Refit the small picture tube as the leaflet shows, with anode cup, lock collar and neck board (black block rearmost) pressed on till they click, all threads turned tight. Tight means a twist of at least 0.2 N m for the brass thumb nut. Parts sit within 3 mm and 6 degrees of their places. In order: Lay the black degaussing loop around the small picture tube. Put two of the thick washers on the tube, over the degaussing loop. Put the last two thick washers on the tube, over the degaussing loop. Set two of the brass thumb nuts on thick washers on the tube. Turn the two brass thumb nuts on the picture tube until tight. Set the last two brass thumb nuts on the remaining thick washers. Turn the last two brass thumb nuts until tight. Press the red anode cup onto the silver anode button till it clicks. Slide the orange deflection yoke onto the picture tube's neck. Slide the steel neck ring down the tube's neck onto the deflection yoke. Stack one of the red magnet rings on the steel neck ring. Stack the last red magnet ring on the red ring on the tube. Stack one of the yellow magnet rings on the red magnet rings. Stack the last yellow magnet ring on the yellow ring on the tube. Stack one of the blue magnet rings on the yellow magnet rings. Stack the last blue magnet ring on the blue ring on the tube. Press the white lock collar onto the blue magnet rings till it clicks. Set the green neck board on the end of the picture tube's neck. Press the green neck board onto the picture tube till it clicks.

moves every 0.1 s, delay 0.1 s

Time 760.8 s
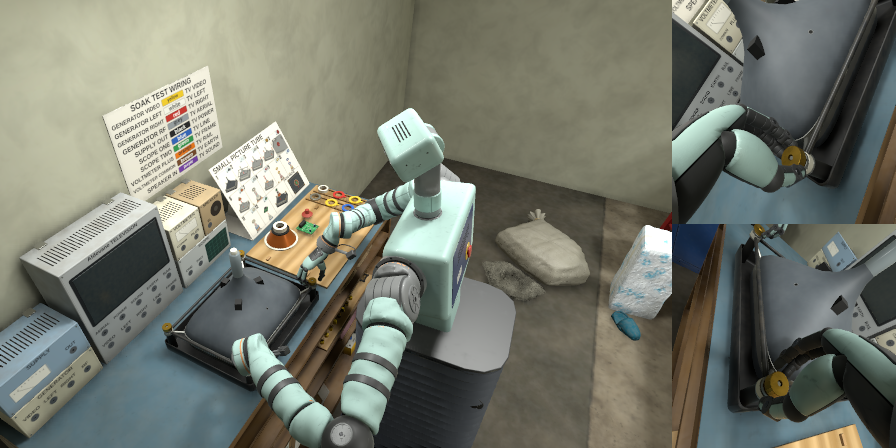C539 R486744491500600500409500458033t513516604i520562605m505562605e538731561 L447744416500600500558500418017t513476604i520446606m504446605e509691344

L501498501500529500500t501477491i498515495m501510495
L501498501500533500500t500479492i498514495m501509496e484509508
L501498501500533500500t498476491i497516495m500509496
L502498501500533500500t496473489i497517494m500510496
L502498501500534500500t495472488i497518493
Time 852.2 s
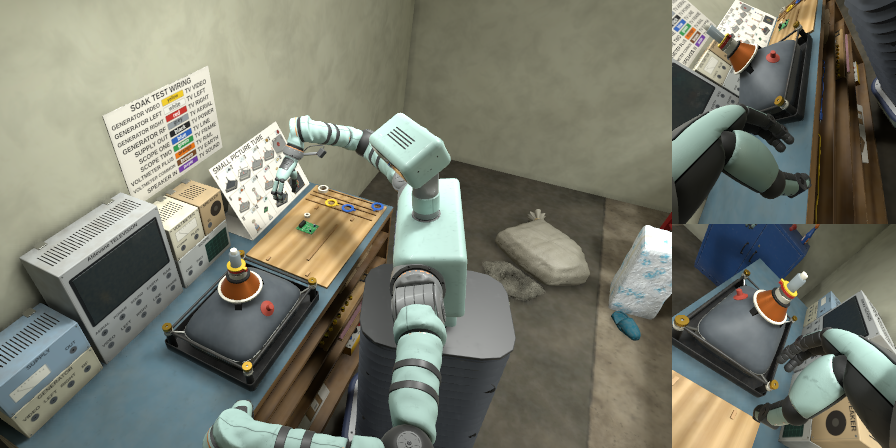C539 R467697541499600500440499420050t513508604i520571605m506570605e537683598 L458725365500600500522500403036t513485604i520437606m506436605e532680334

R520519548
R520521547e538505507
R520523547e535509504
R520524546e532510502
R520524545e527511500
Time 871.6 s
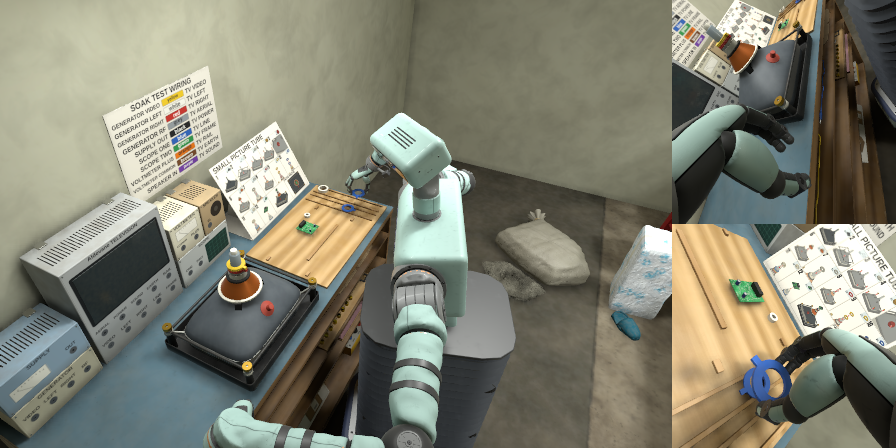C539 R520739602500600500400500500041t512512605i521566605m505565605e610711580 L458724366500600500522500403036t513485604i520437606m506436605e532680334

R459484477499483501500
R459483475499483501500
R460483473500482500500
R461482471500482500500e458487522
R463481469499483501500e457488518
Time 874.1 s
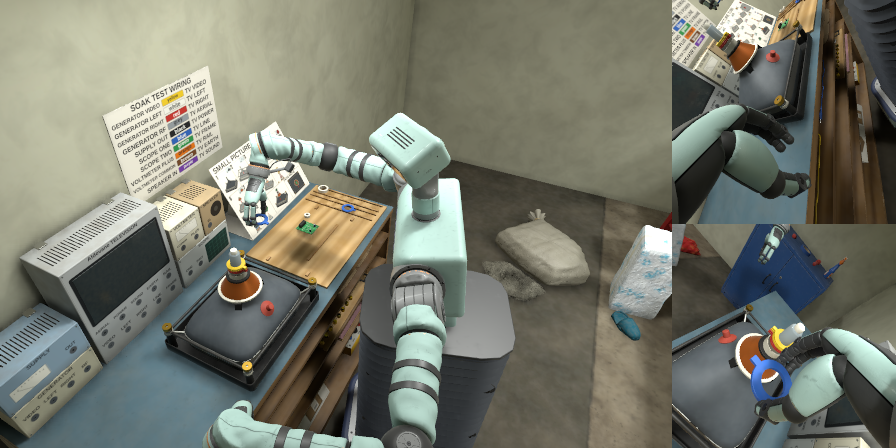C539 R446688495503600500465501406041t513512605i520566606m505565605e494679564 L458725365500600500522500403036t513485604i520437606m506436605e532679334

R481489452499495501500
R480494452499497501500t500510499
R483499458499498501500
R487503470
R493504482
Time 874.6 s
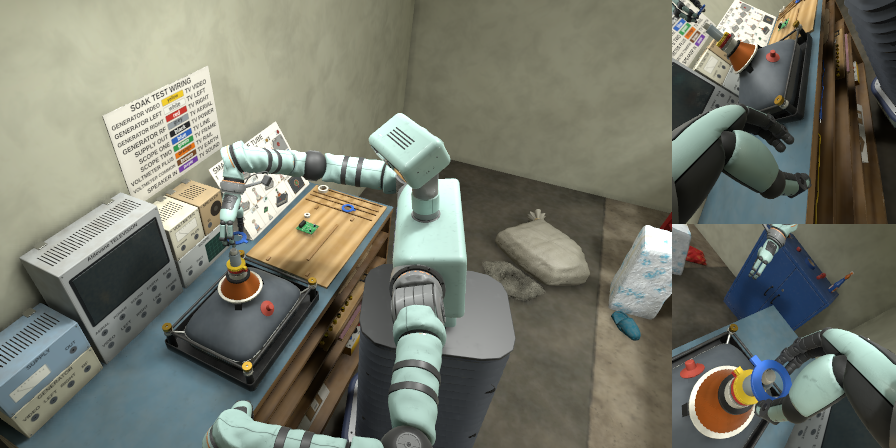C539 R436686472503600500470501404041t513512605i520566606m505565605e486674542 L458725365501600500522500403036t513485604i520437606m506436605e532679334

R498502493
hold
hold
hold
R501506499500499498500
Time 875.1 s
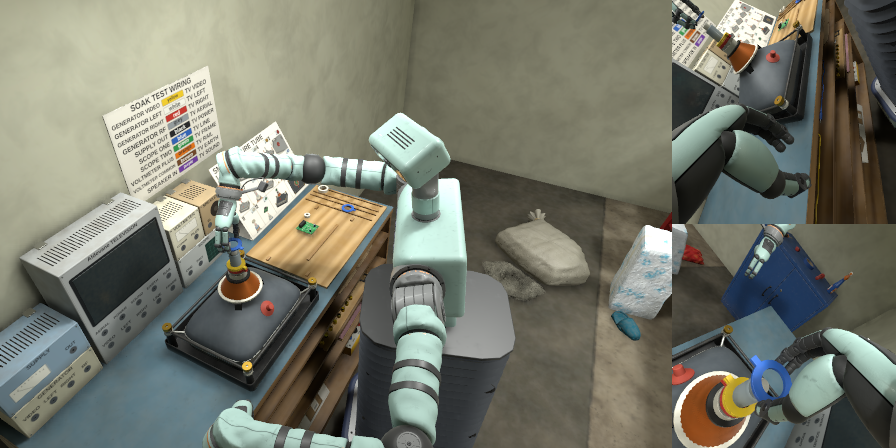C539 R435687470502600499470500405041t513512605i520566606m505565605e485674540 L458724365500600500522500403036t513485604i520437606m506436605e532679334

R501513499500499497500t499510499m500496500
R501514501500499498500
R502511501
R502510501
R502511501
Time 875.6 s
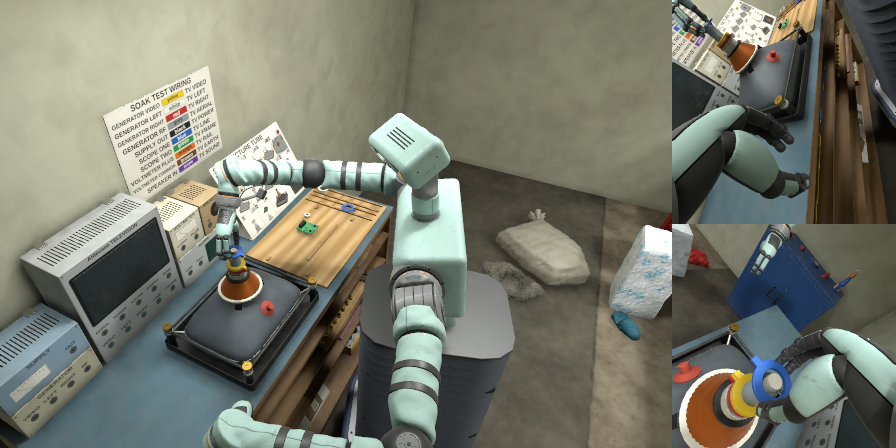C539 R435694469506600499472501404041t512512605i520566606m505566606e485679539 L458725365500600500522500403036t513485604i520437606m506436605e532679334

R502514501
R501517500
R501515500
R501511501
R501505501
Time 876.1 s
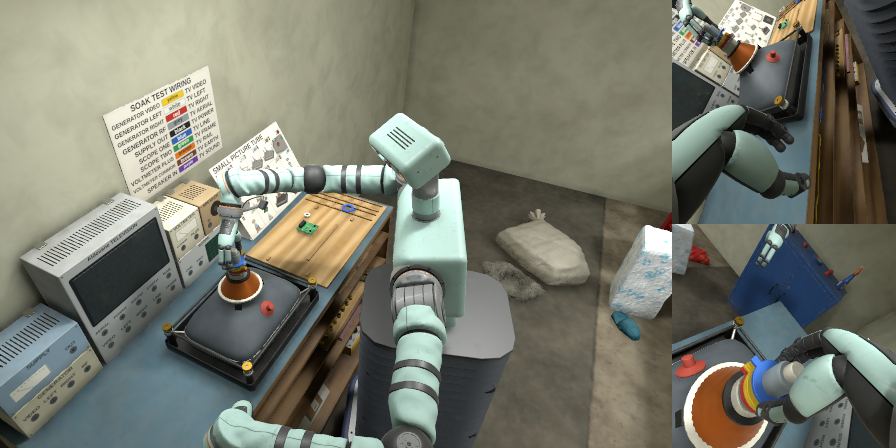C539 R435703469506600499472501404041t512511605i520565606m505565606e486684540 L458725365500600500522500403036t513485604i520437606m506436605e532679334

hold
Rt502510499i499495499
hold
Rt501508499i499496499m500497499
Rt500503500i500499500m500499500
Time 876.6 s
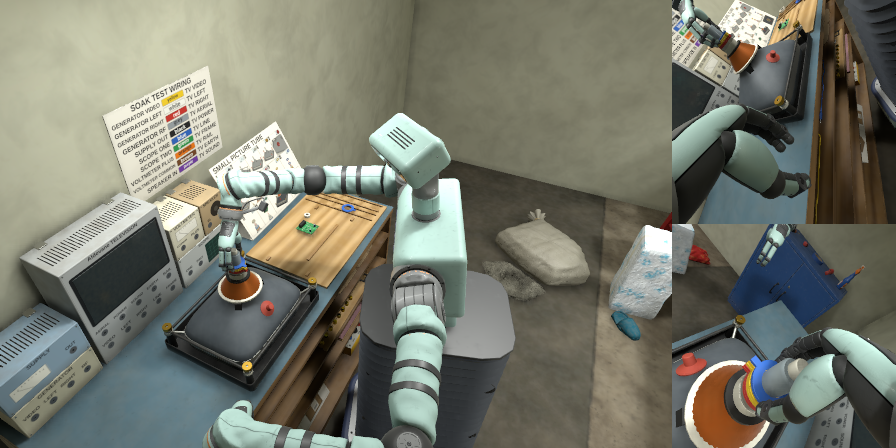C539 R435703469506600499472501404041t512511605i520565605m505565606e486684540 L458725365500600500522500403036t513485604i520437606m506436605e532679334

Rt499500500i500501500m500501500
Rt499499500i500501500m500502500
Rt499498500i500502500m500502500
Rt500498500i500503500m500503500
Rt500496500i500504500m500504500
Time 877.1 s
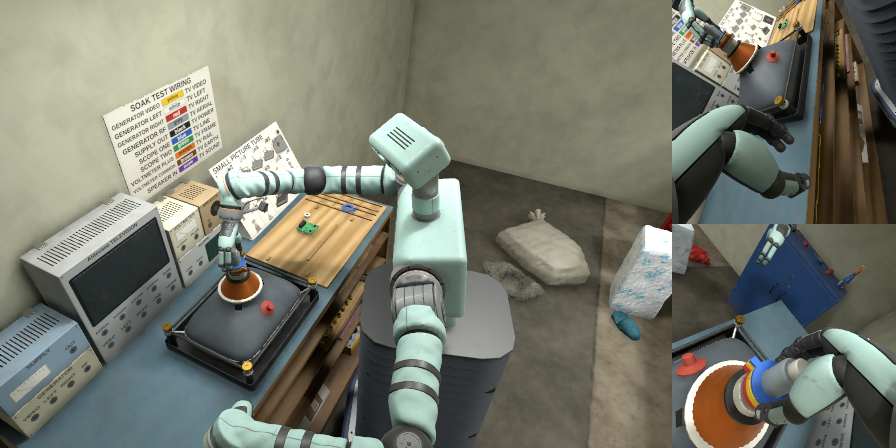C539 R435703469506600499472501404045t512509605i520567605m505567606e486684540 L458725365500600500522500403036t513485604i520437606m506436605e532679334

Rt500498500m500504500
R502496501t501500500
R502485501
R502472502
R505462506m500500499e497479497
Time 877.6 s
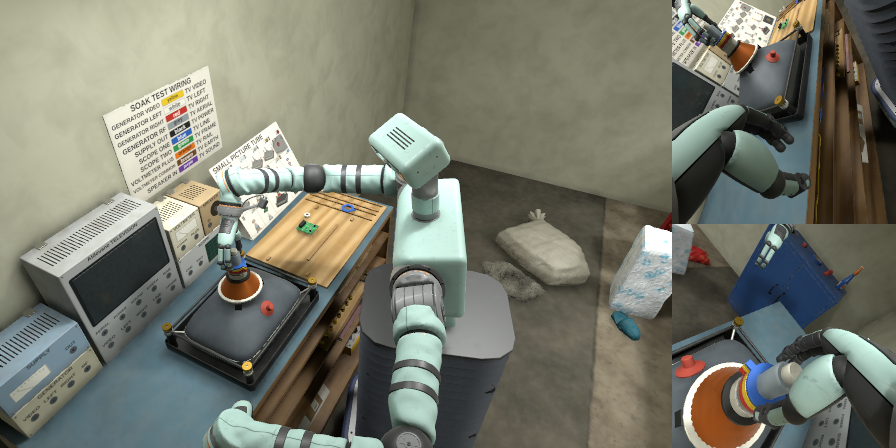C539 R435697470506600499472501404051t512508605i520571605m505571606e486681540 L458725365500600500522500403036t513485604i520437606m506436605e532679334

R509459513
R516472528
R523489542500501499500
R527499547500501499500
R528503548500501500500
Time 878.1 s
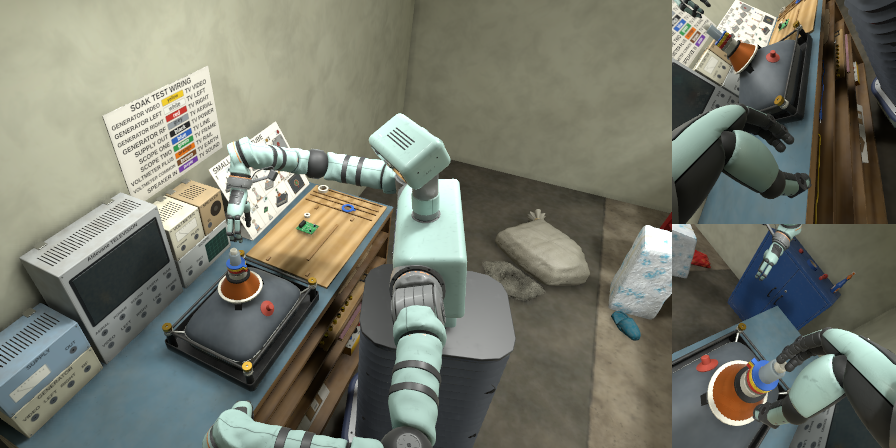C539 R443686483505600499471501404050t513508605i520571605m505571605e488676551 L458725365500600500522500403036t513485604i520437606m506436605e532679334

R527507546500502499500
R527510545501503499500
R527512545501503499500e529514538
R527514545500503499500
R526516545500503500500
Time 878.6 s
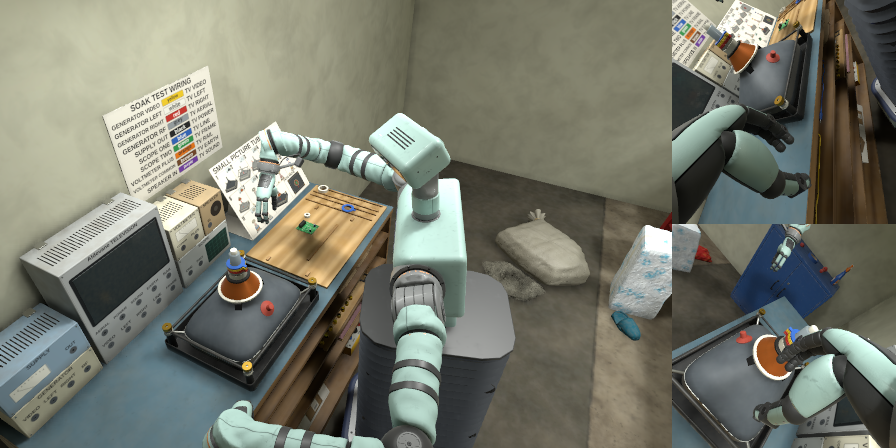C539 R459692510504600499465500406050t513508605i520571605m505571605e506684579 L458725365500600500522500403036t513485604i520437606m506436605e532680334

R526516545501503500500
R527516545501503499500
R526517544500503499500
R526518543500503500500e547509523
R526518544501504500500e548508519
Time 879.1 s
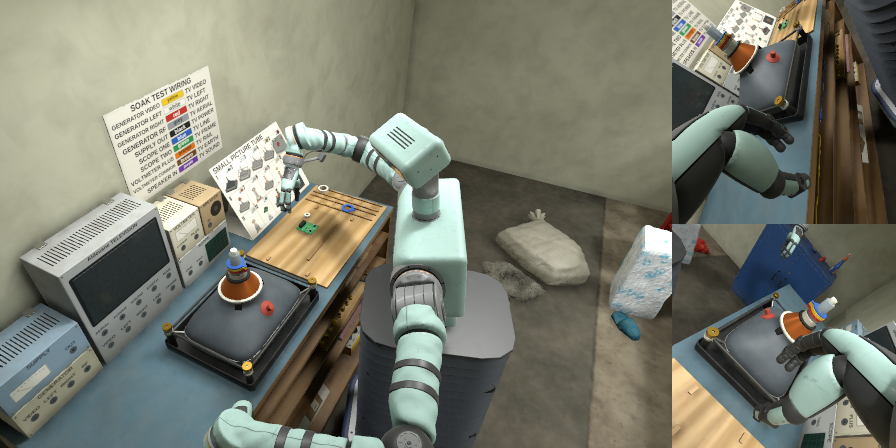C539 R472701534503600499459500409050t513508605i520571605m505571605e531689595 L458724365500600500522500403036t513485604i520437606m506436605e532680334

R526519544501504499500e549505516
R526520543501503499500e548504512
R525521543501503500500e547505508
R525521543501503500500e545508504
R526521542501503500500
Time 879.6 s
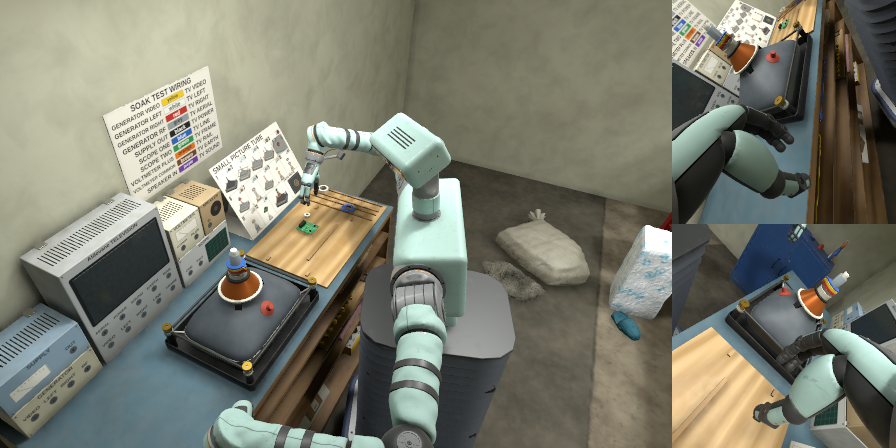C539 R485712557502600499453500412050t513508605i520571605m505571605e558693601 L458724366500600500522500403036t513485604i520437606m506436605e532679334

R526522542501503500500
R525523542501503500500
R525523542501504499500
R525523542501504499500e527516492
R525524541501503500500
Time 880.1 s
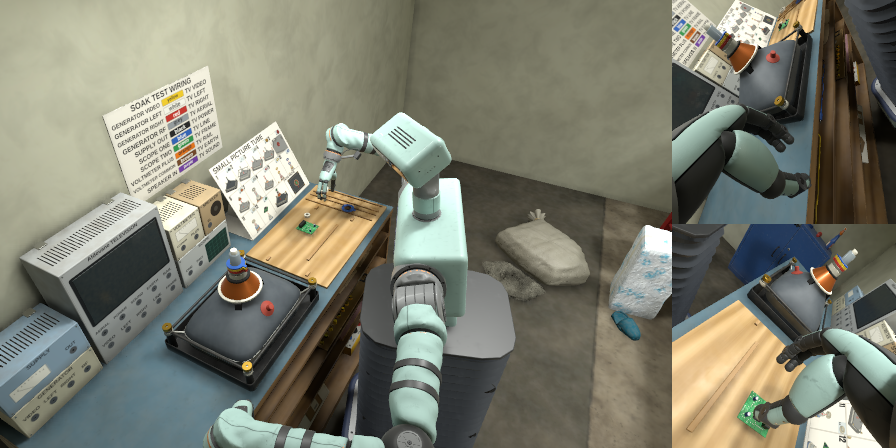C539 R499725580501600499448499415050t513508605i520571605m505571605e578701598 L458724366500600500522500403036t513485604i520437606m506436605e532679334

R524524541501503500500
R525525541501504500500
R525526540501503500500
R524528539501503500500
R520534533501503499500e504518491
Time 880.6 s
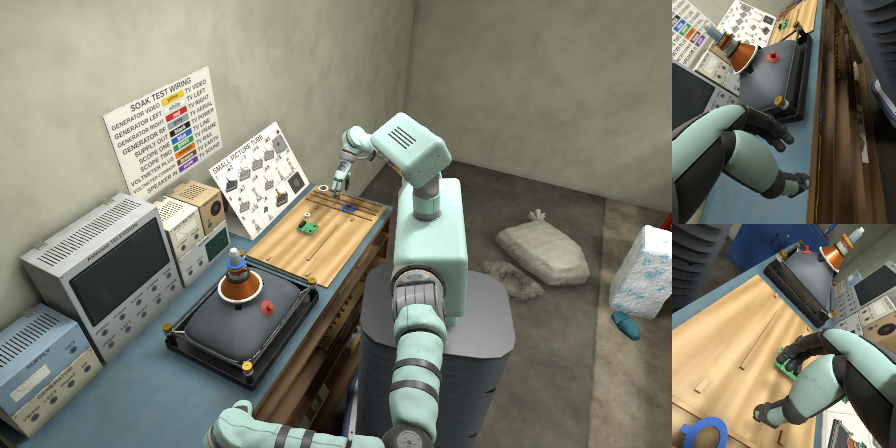C539 R511739602499600499443498418050t513508605i520571605m505571605e587708593 L458724366500600500522500403036t513485604i520437606m506436605e532679334

R516539525501502499500
R509536514
R504528506
R503516501
R502505500501501500500
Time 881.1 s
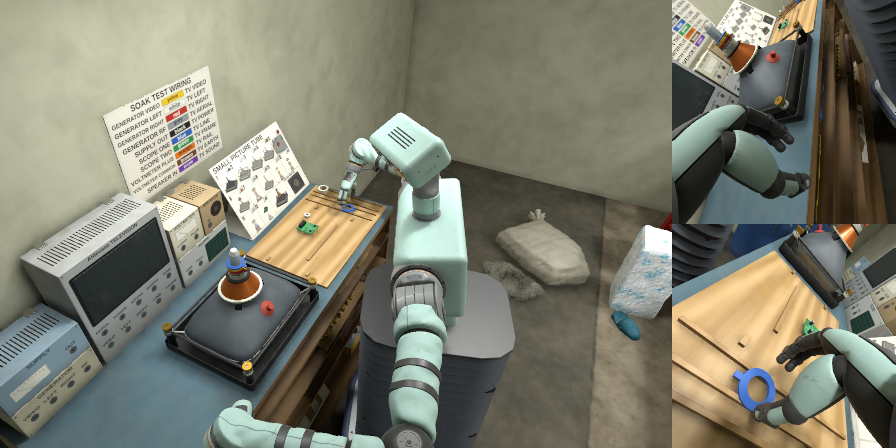C539 R515755609500600499442499419050t513508605i520571605m505571605e586717589 L458724366500600500522500403036t513485604i520437606m506436605e532680334

hold
hold
R500505499
R500512499
R500513499
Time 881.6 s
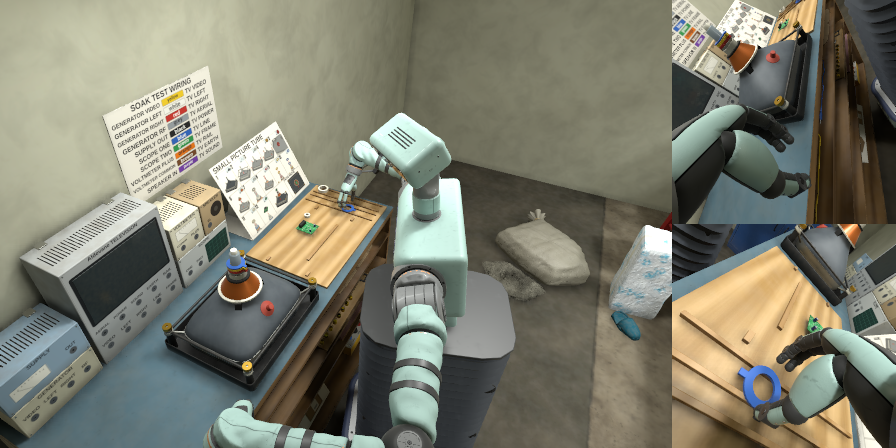C539 R515757609500600500441500419050t513508605i520571605m505571605e586717589 L458724366500600500522500403036t513485604i520437606m506436605e532680334

R500512499
R501507499
hold
hold
hold
Rt500504500i500495500m500495500
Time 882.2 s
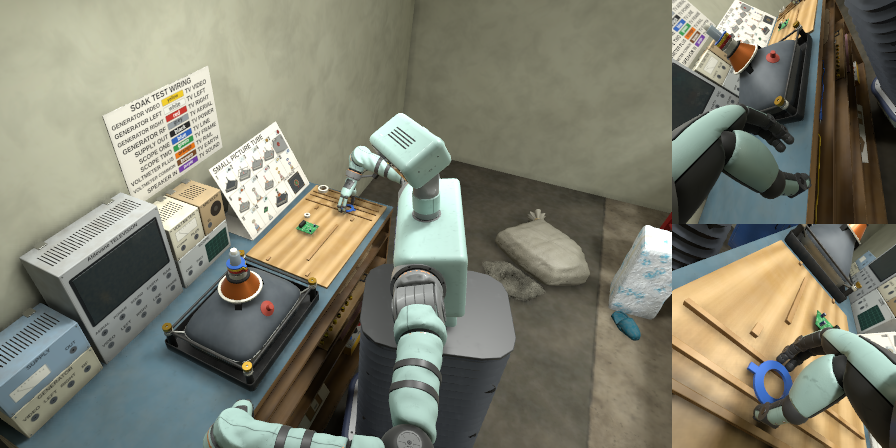C539 R515762608500600500441500419050t513508605i520571605m505571605e585720587 L458724366500600500522500403036t513485604i520437606m506436605e532680334

hold
Rt500504500i500495500
Rt500499500i500495500m500495500
Rt500501500i500499500m500499500
Rt500506500i499498500m500498500
Rt501512498i499497499m500497499
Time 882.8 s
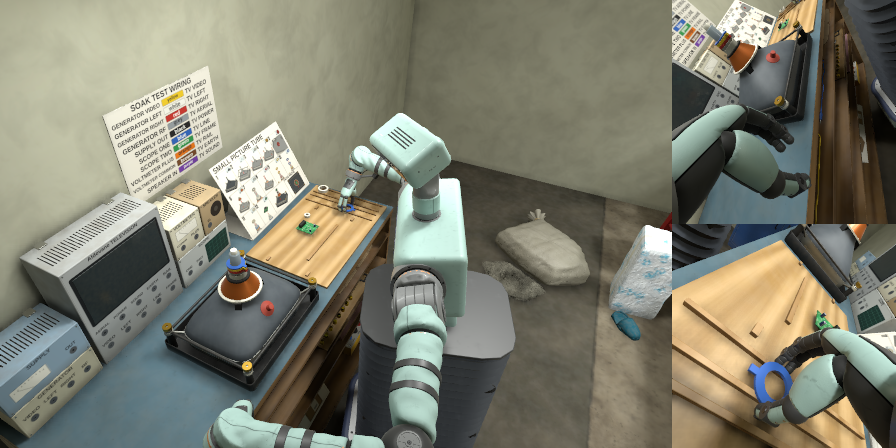C539 R515762608500600500441500419044t512509605i520566606m505566605e585720587 L458724366500600500522500403036t513485604i520437606m506436605e532680334

hold
R501494501t501510499i500494499m500495499
R501487501m500494499
R501483500
R501482499e501494503
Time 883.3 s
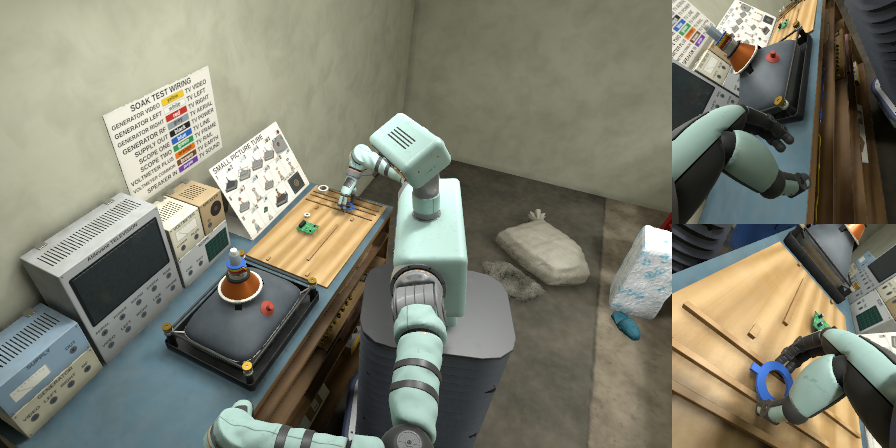C539 R515759609500600500441500419042t513512604i521566605m506566605e586718589 L458724366500600500522500403036t513485604i520437606m506436605e532680334

R500486499
R500493500
hold
R501499500
hold
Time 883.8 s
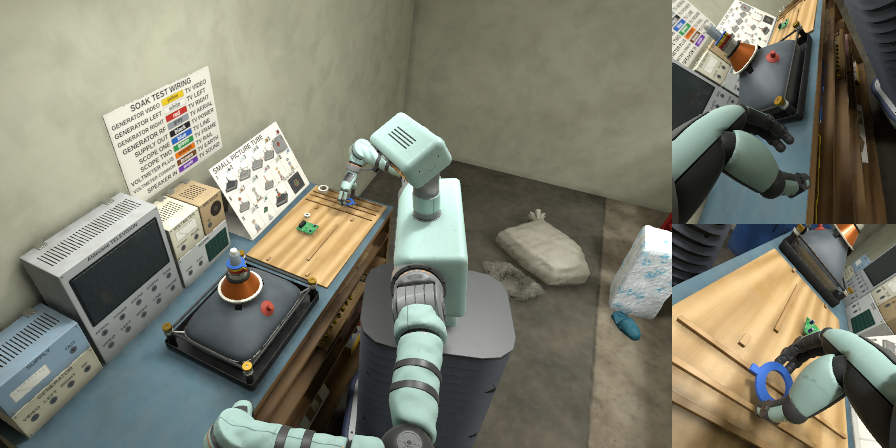C539 R515754608500600500441500419042t513511605i521565605m506566605e586717589 L458724366500600500522500403036t513485604i520437606m506436605e532679334

hold
hold
hold
R500499499
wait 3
R500485498
R498470495
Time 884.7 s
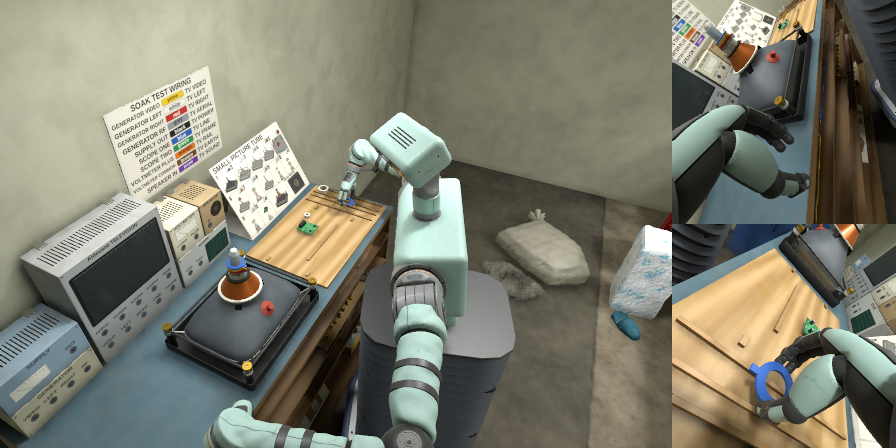C539 R515754608500600500441500419042t513511605i521565605m506566605e586716590 L458724366500600500522500403036t513485604i520437606m506436605e532679334

R493462485
R487460475
R481465466
R478473459e489493506
R476477456500499501500
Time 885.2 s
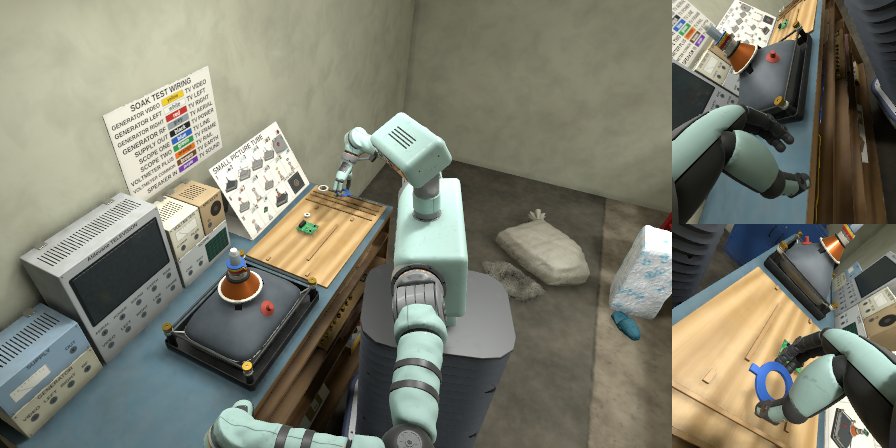C539 R508735596500600501441501419042t513511605i521565605m506566605e585707594 L458724366500600500522500403036t513485604i520437606m506436605e532679334

R476478455
R476478456
R476478456e473491508
R475479456e469489508
R475479456e465488507
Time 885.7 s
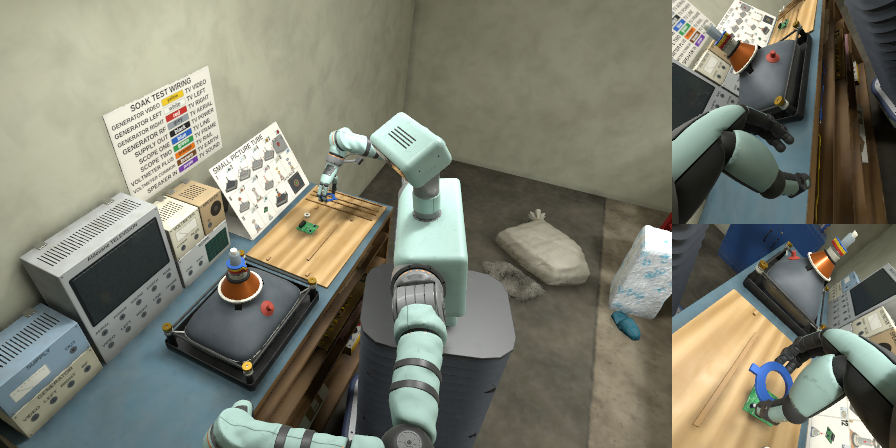C539 R494724571500600501441501419042t513511605i521565605m506566605e572700599 L458724366500600500522500403036t513485604i520437606m506436605e532679334

R476478456e462487505
R476478455e457487502
R476478455499499501500e454488499
R475478456e450490495
R475477456e448494491
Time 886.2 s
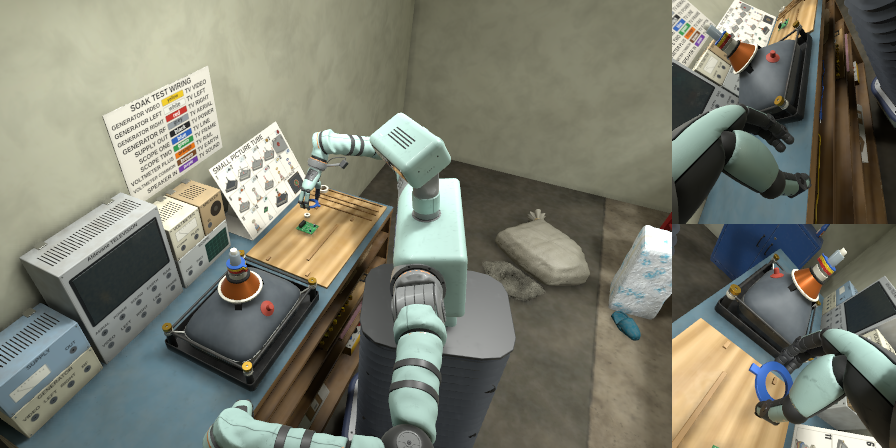C539 R482714550501600501442502419042t513511605i521565605m506566605e554694601 L458724366500600500522500403036t513485604i520437606m506436605e532679334

R475477455e446496486
R475478455e447495481
R476478455e448493477
R476477455e449491473
R476478455e451490469
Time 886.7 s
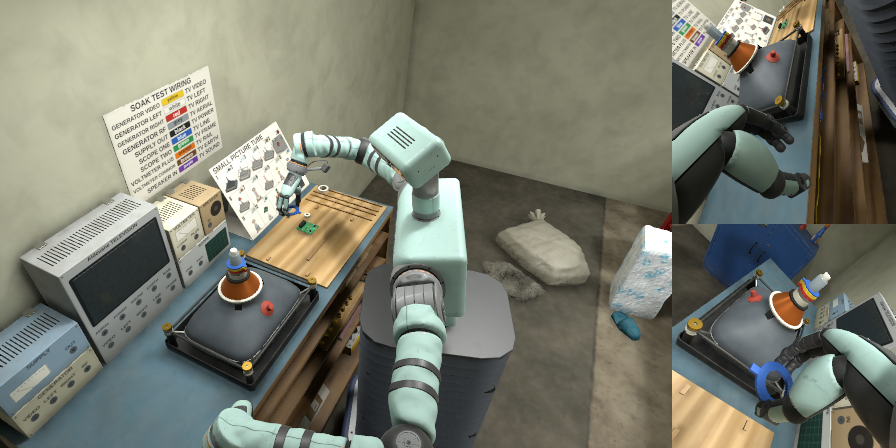C539 R466702523501600501442501418042t513511605i521565605m506566605e520688589 L458725365500600500522500403036t513485604i520437606m506436605e532679334

R475478455e455488466
R476478456500499501500e459486464
R476477456e462485461
R476478456
R476481455
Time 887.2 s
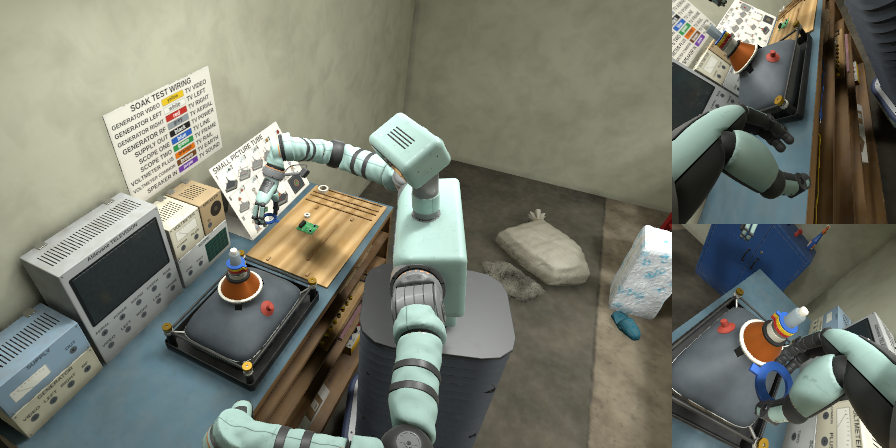C539 R454692501501600502443502418042t513511605i521565605m506566605e501681574 L458725365500600500522500403036t513485604i520437606m506436605e532679334

R476485454
R476490453
R477495454
R482500463
R488504475
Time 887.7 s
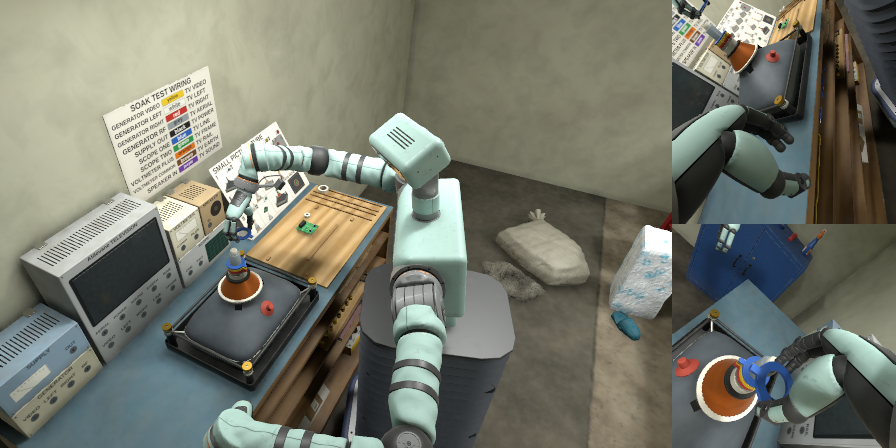C539 R439686474501600502443502418042t513511605i521565605m506566605e487673546 L458725365501600500522500403036t513485604i520437606m506436605e532679334

R495503488500500502500
R500500497
hold
hold
R501506500500501501500
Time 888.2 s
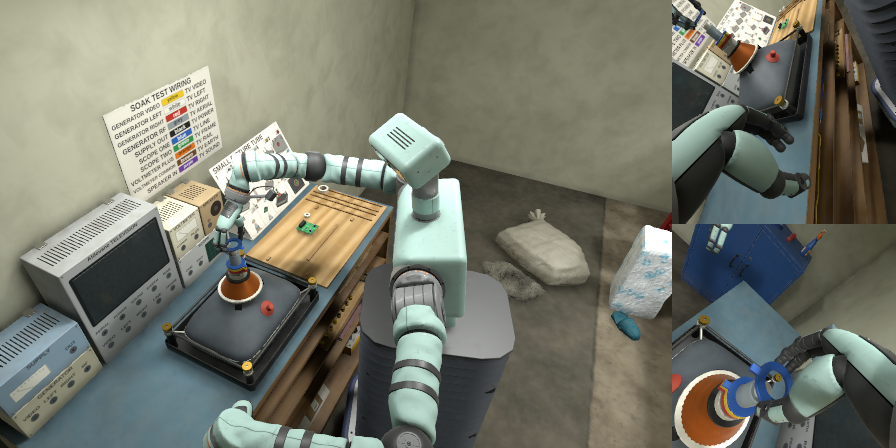C539 R436687469500600502443501418042t513511605i521565605m506566605e486674543 L458724365500600500522500403036t513485604i520437606m506436605e532679334

R501513500500502500500e500513499
R501513501
R501511501
R501510501
R502510501
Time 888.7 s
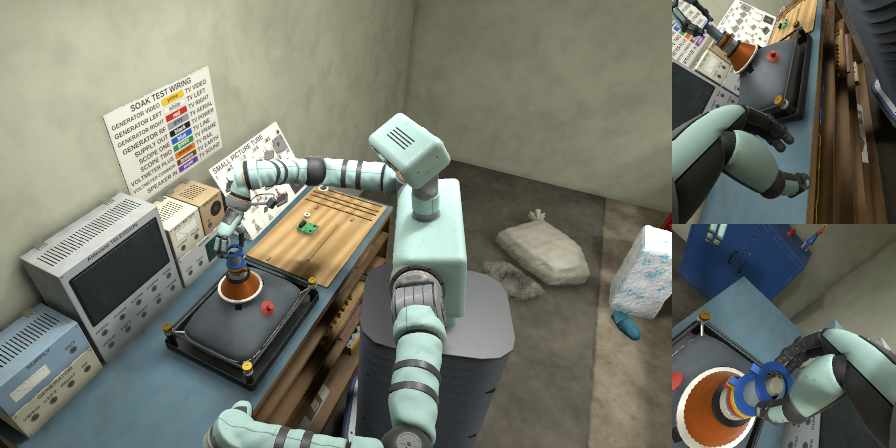C539 R436694469500600502441501419042t513511605i521565605m506566605e486679543 L458725365500600500522500403036t513485604i520437606m506436605e532679334

R502513501
R501515501
R501513501
R501510501
R501505501
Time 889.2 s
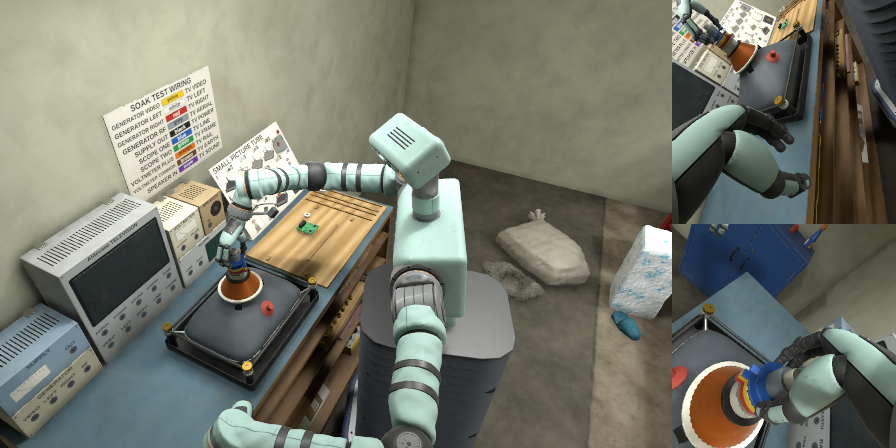C539 R436701469500600502441501419041t513511605i521565605m506565605e487684544 L458725365500600500522500403036t513485604i520437606m506436605e532679334

hold
hold
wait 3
R502498502
hold
R501499501
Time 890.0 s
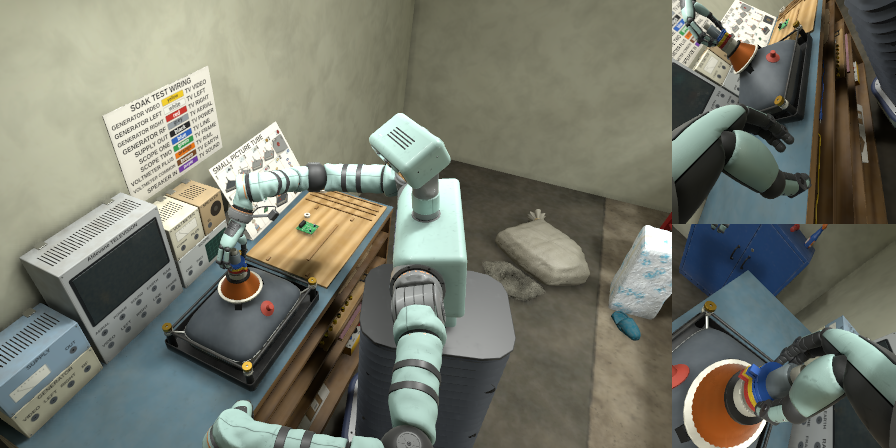C539 R436702469500600502441501419041t513511605i521565605m506565605e487685545 L458725365500600500522500403036t513485604i520437606m506436605e532679334

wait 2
Rt500505500i499498500m500498500
Rt500499500i500500501m500499500
Ri500501500m500501500
Rt500499500i500502500m500502500
Rt500498500m500503500
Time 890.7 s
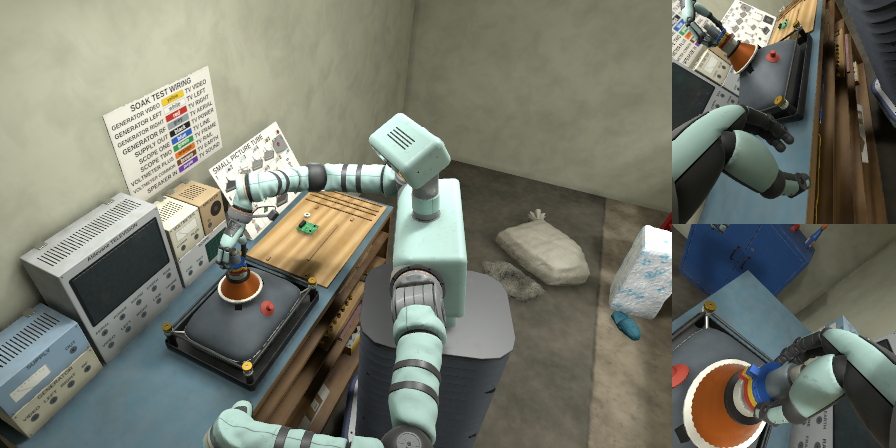C539 R436702469500600502441501419044t513509605i521566605m506567605e487685544 L458725365500600500522500403036t513485604i520437606m506436605e532679334

Rt500497500i500503500m500503500
Rt500496500i500504500m500504500
Rt500498500i500504500
R502498501
Rt500501500
R502491501
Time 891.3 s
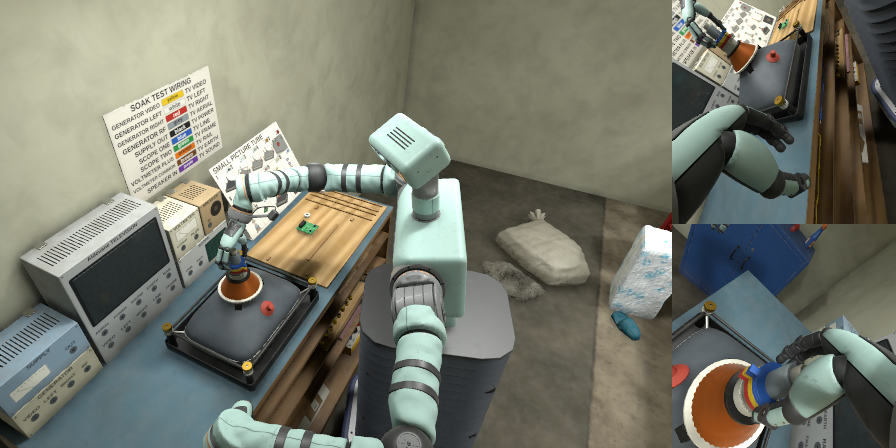C539 R436702469500600502441501419052t513506605i521571605m506571605e487685545 L458725365500600500522500403036t513485604i520437606m506436605e532679334

R501478501
R503467505
R507461512
R513468525
R519484539
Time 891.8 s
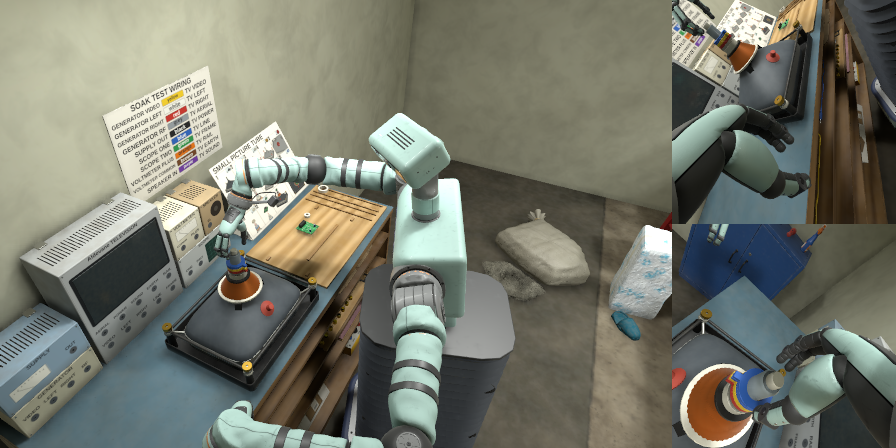C539 R438688473500600502441501419052t513507605i521571605m506571605e488675549 L458725365500600500522500403036t513485604i520437606m506436605e532679334

R522498548500501500500
R521505551500502500500e520512542
R519509551500503499500e523514540
R518512550500503499500e527513539
R517514549500503499500e530513537
